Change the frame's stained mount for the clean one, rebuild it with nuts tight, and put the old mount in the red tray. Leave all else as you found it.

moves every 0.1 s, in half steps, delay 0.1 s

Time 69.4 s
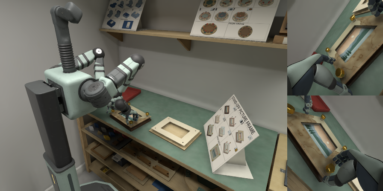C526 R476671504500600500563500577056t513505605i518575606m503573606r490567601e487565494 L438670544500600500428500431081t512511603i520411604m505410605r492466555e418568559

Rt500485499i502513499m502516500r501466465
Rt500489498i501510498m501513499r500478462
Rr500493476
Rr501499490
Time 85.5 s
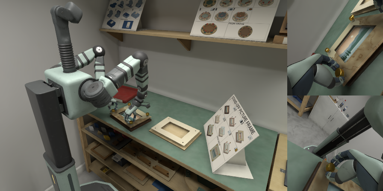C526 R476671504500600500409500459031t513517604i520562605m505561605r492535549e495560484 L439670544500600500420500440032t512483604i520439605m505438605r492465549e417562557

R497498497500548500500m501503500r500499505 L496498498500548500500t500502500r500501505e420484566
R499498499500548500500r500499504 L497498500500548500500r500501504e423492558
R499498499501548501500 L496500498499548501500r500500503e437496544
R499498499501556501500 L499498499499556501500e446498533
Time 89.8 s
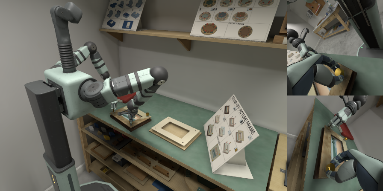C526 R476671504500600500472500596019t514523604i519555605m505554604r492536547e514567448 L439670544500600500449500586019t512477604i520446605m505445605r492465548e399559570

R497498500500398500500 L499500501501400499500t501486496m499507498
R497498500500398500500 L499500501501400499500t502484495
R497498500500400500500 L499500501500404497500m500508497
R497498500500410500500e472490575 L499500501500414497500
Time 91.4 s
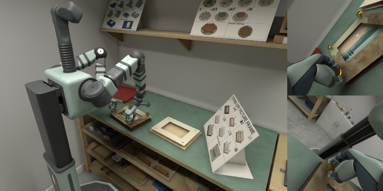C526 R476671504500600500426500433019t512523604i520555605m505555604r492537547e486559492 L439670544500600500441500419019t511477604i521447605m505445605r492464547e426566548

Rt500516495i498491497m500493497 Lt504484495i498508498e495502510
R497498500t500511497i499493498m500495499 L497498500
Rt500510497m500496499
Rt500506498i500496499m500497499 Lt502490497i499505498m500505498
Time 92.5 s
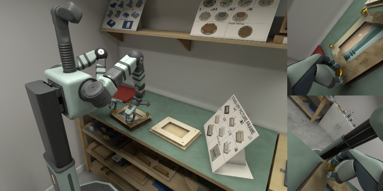C526 R476671504499600500426500433025t512520604i519558605m505557605r492537547e486559492 L439670544501600500442501418025t511480604i521444606m505442605r492464547e425566549

Rr500499504 Lt501505500m500495500r500501504
Ri500503500r500499504 Lm500497500r500501505
Rr500499505 Lr500501505
Lr500501504
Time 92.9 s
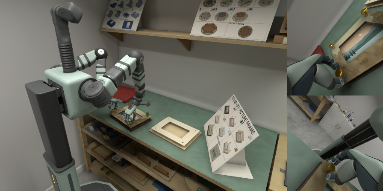C526 R476671504499600500426500433036t512515604i519564605m505563605r492534553e486559492 L439670544501600500442501418036t512485604i520437606m505437605r492466553e425566549

Rr500499503
hold
R499498499500508500500r500500501 L497498497500508500500r500500501
R499498499500528500500 L497500497500528503500
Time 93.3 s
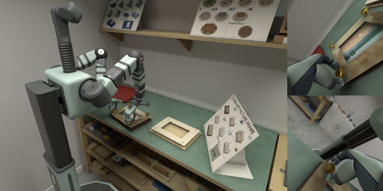C526 R476671504500600500424500435036t512515604i519564605m505563605r492534555e487559491 L439670544501600500440500420036t512485604i520437606m505437605r492466555e425566549

R499500499500546500500 L497500500500546503500e456482549
R499500499500552500500 L497500500500552500500e443472556
R499498499500552500500 L497500500500552500500e430472562
R499498499500550500500 L496498498500550500500e420480566
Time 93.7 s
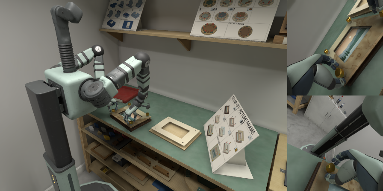C526 R476671504500600500404500470036t512515604i519564605m505563605r492534555e497560482 L439670544499600501414500450036t512485604i520437606m505436605r492466556e414562560

R499498499500548500500 L496498498500548500500e421488559
R497498500500546500500 L497498500499548501500e430494545
R499498499501552499500 L499498499497554500500e443496533
R500498497501566499500 L500498497497568500500
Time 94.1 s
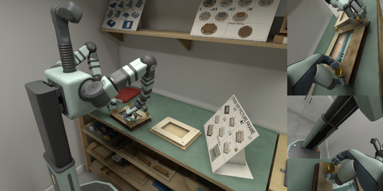C526 R476671504500600500400500503036t512515604i519564605m505563605r492534555e505561471 L439670544499600500402499480036t512485604i520437606m505436605r492466556e400559569

R500498497500580500500 L501498499499580499500
R499500499501588501500 L499500499500590500500
R499500499501596501500e532522419 L497500500499596501500
R500500497500600500500 L497498500499600501500
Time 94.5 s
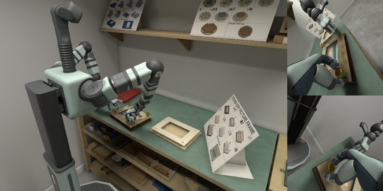C526 R476671504500600500422500563036t512515604i520564605m505563605r492534555e512564454 L439670544500600500410500543036t512485604i520437606m505436605r492466556e393559573

R501498499500600500500 L499498499500600500500
R500498500500598500500 L499500499499598501500
R499500499500598500500 L499500499499598501500
R500500500501584499500 L496498498499584501500
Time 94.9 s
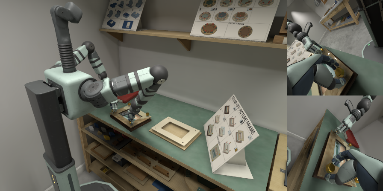C526 R476671504499600499485501599036t512515604i520564605m505563605r492534555e515568448 L439670544501600501463500593036t512485604i520437606m505436605r492466556e403559568

R500498500501566499500e494508541 L496498498499566501500
R499498499499558499500 L496500498499556501500
R496500498500546500500 L496500498500546500500
R497498503501526499500 L497500500500524500500
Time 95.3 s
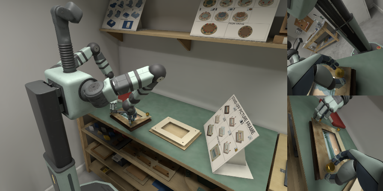C526 R476671504499600500529500596036t512515604i520564605m505563605r492534555e511567461 L439670544500600500506500600036t512485604i520437606m505436605r492466556e412560562

hold
hold
hold
Rt501503500i500497500m500498500 Lt501497500i499504500m500503500
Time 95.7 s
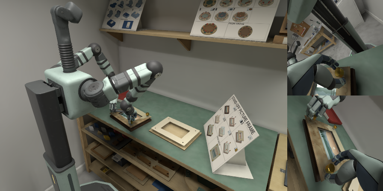C526 R476671504500600500533500595036t512515604i520564605m505563605r492534555e510566464 L439670544500600500509500600036t512485604i520437606m505436605r492466556e412561561

Rt501505500i500494500m500496500 L499498499t501495500i499506500m500505500
Ri500495500 Li500506500m500505500
Rt500504500i500495500m500496500 Lt500496500i500506500m500505500
Rt500503500i500495500m500496500 Lt500496500m500505500
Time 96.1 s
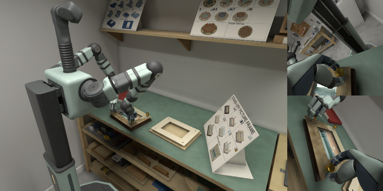C526 R476671504500600500532500595027t513519604i520558605m505559605r492534555e510566464 L439670544500600500508500600026t513481604i520443606m505442605r492466556e412561561

Rt500499500m500496500 Lt500496500i500502500
Rt500501500i501500500m500501500 Lt500496500m500501500
Rt500507498i500498499m500499499r500500499 Lt500496499i500505499m500503499
Rt501511498i499496499m500498499r500500497 Lt501489497i499508498m500506498r500500498
Rt501508498i499497499 Lt501483494i498512496m500509496
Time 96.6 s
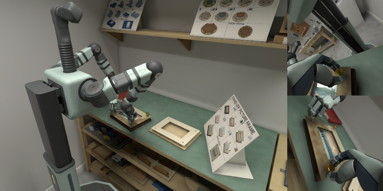C526 R476671504500600500532500595022t513521604i520555605m505556604r492534554e510566464 L439670544500600500508500600020t513478604i520445606m505445605r492466555e412561561

Rt501508499i499496499m500498500 Lr500500497
Rt501510498i500494499m500497500r500500498 Lt501483495i498512497m500510497
Rt501511497i500494498m500497499r500500498 Lr500500498
Rt501513496i499493498m500496498r500500498 Lr500500498
R497500500t501514496r500500498 Lt501485496i499510497m499508497r500500498
Rt501515496i499492498m500496499r500500498 Lt501489498i499507498m499505498r500500498
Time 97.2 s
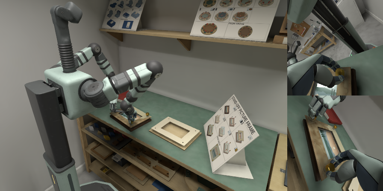C526 R476671504500600500533500595019t513522604i520555605m505554604r492534550e510566464 L439670544500600500508500600019t513478604i520446606m505446606r492466551e412561561

R497498500500490500500i499491498r500500498 L499500501501492499500t500492498i499506498m500504498r500500498
R497498500500470500500t501516496m500495499r500501498 L500500500501470499500t500494499i499505499m500503499r500499498
R499500501500452500500 L500500500501452501500t500496499i499504499m500503499
R499498501501444499500 L499498501500444500500m500503499r500499500
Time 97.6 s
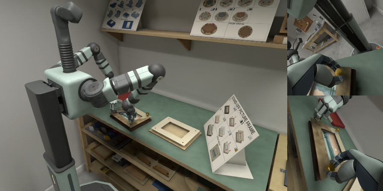C526 R476671504500600499513501599019t512522604i520555605m505554604r492535548e514569454 L439670544500600500489500599020t513478604i521446606m505445606r492466548e409560564

R497498500501430499500t502518495i498490497m500494498r499501499 L499500501501430499500t501496499
R496500501500412500500 L499500501501414499500r500500502
R496500501500402500500t502515496i499491497m500496498 L497500500501404499500t501494499
R496498501500400500500t502516495m500495498e489482532 L497500500500400497500t501491498i499506498m500504498r500499500
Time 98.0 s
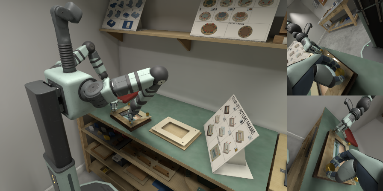C526 R476671504500600500454500589019t512523604i520555605m505553604r491536547e514567448 L439670544499600501434499575021t513479604i520446606m505445605r492465550e398559571

R496498498499400499500m500496498 L499500501500400497500t501490498i499506498m500505498r500499498
R496498498499400499500 L499500501501400499500t502489497i499506498
R496500498500406500500 L497500500501406499500t502486496i499507498m500506498
R496500498499414501500t501511497i498492498m500497499 L497498500501414499500t502485496i498508498r499499499e529504487
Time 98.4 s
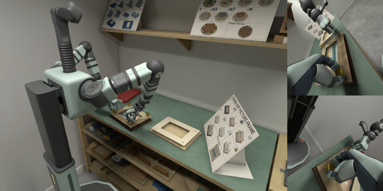C526 R476671504500600501406500535019t513523604i521555605m505553604r491536547e509563462 L439670544500600500401500511019t513478604i521446606m506446605r492464548e395560573

R496498498497422500500t501512497 L497500500501422499500e537506484
R497498497499436499500 L499500499501436499500t502487496e545508481
R497500497500448500500 L499498499501448499500t502488497r500500499e555506471
R497500497500454500500 L499498499500452500500e567510457
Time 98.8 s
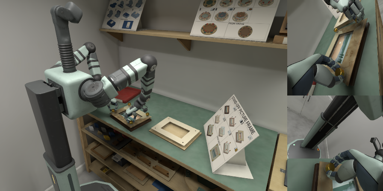C526 R476671504500600500401500485019t513523604i520555605m505554604r491536547e502561476 L439670544500600500407500463019t513477604i520446606m506445605r491463547e404561568

R497498497500454500500t501512497 L497498497500450500500t502489498e577514445
R497498497500450500500 L497498497500448500500i499508498m499506498e582518430
R499500499500448500500 L497498497501446499500t502490498i499507498m499505498e572524436
R499500499501446499500 L497498497501444499500t502492498i499506498e558526441
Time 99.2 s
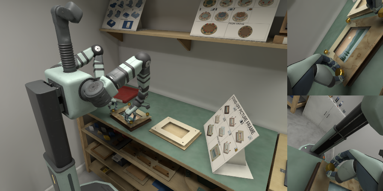C526 R476671504499600500413499450019t513523604i520555606m505554604r491536547e493560486 L439670544500600500427500432019t512478604i520446606m505445605r491464547e420564555

R499498499500454497500 L497498497501452499500t502495499i499504499m500503499r500500501
R499498499499476499500 L499498499503472500500t502496499r500501502
R499500499500494500500 L499498499
Lr500501502
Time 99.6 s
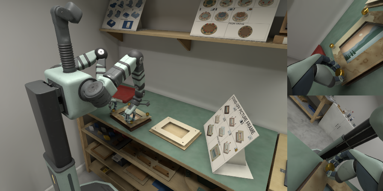C526 R476671504500600500426500433019t513523604i520555606m505554604r491536547e486559492 L439670544500600501444501417021t512478604i520446606m505445606r491464548e426566548

L499498499500500500500t503494499
Lt503492498i499505498m500504498
Lm500505498r500500499
Rt500507498i499495498m500498499 L497498497t501495499i500503499m500503499r500500499
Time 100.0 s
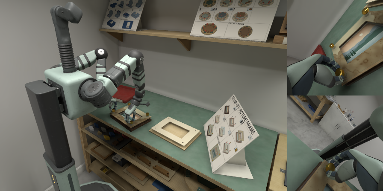C526 R476671504500600500425500433019t513523604i520555606m505554604r491536547e486559492 L439670544500600500444500417020t513478604i520446606m505445605r491465549e426566548

Rt500501500i500499500m500499500 Lt500499500i500501500m500501500r500499500
R500500497t500499500i500501500m500501500 L497500497t500501500i500499500m500499500r500500501
Lt500501500m500499500
Rt500499500i500501500m500501500 Lt500501500i500499500m500499500
Rt500499500i500501500m500501500 Lt500502500i500499500m500499500
Rt500496500i500504500m500504500 Lt500504500i499496500m500495500
Rt500494500i500507500m500508500r500499503 Lt500507500i499491500m500493500r500501502
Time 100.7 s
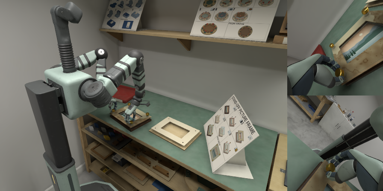C526 R476671504500600500425500433024t513520604i520558606m505556605r491536547e486559492 L439670544500600501444500417025t512480604i520444606m505443606r491465550e426566548

Ri500505500r500499504 Lt500505500i500493500r500501504
Rr500500505 Lt500502500r500501504
Rt500499500r501499505 Lm500499499r500500503
Rr501499504 Lr500500502
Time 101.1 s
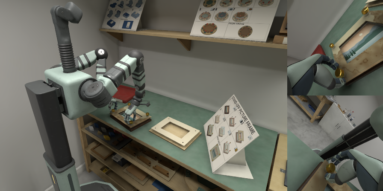C526 R476671504500600500425500434036t512515604i520563606m505564605r491535551e486559492 L439670544500600501444500417037t512485604i520436606m505436606r491466554e426566548

Rm500500501r500499503
hold
R497498500500508500500r500500501 L497498500500508500500
R499498499500528500500 L497498500500528500500
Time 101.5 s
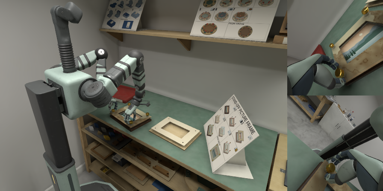C526 R476671504500600500424500435036t512515604i520563606m505564606r491534555e487559491 L439670544500600500442500419037t512485604i520436606m505436605r491466555e425566549

R499500499500546500500 L497500500499546501500e459484546
R500500500500552500500 L499500499499552501500e444472554
R499498499500550500500 L497500497500552500500e431472564
R497498497500548500500 L496498498500550500500e422480563
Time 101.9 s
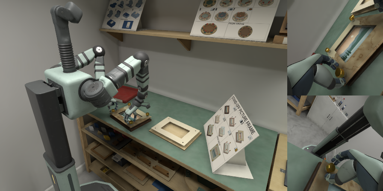C526 R476671504500600500408500462036t512515604i520563606m505564606r492534555e497560482 L439670544499600500420500440037t512485604i520436606m505436605r491466555e415562559

R497498500500546500500 L496498498500548500500e421488562
R497498500500546500500e537512449 L499498499500548500500e429494552
R499498499501550499500 L499498499499552501500e440496539
R500500497501562499500 L499498499497564500500e441500536
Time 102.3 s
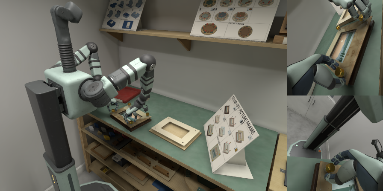C526 R476671504500600499400500502036t512515604i520563606m505564606r492534555e505562471 L439670544499600501403499477037t512485604i520436606m505436605r491466555e401559569

R501498499501574501500 L501498499499576499500
R500498497501586501500 L499500499500588500500
R499498499500594500500 L499500499499596501500
R499500499500598500500 L499498499499600501500
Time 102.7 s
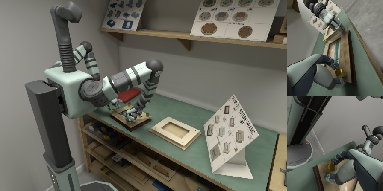C526 R476671504500600500415500553036t512515604i520563606m505564606r492534555e512564455 L439670544500600501405500530037t512485604i520436606m505436605r491466555e393559573

R500500500500598500500 L499498499499600501500
R500500497500600500500 L497500500499600501500
R499498499501600499500 L497500500499600501500
R500498500501586499500e502520514 L499498499499588501500
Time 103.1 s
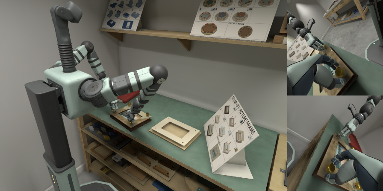C526 R476671504499600499473501596036t512515604i520563606m505564606r492534555e515568448 L439670544500600501451500587037t512485604i520436606m505436605r491466555e402559568

R500500500501568499500 L497498497499570501500
R497500500500560500500 L497500497499560501500
R497498500500550500500 L496500498500550500500
R497498503501528499500 L497500500500528500500
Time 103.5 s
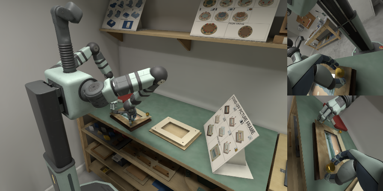C526 R476671503499600499524501597036t512515604i520563606m505564606r492534555e512568459 L440670544500600500502500600037t512485604i520436606m505436605r491466555e412560561

L497498500
R497498497500502500500
hold
hold
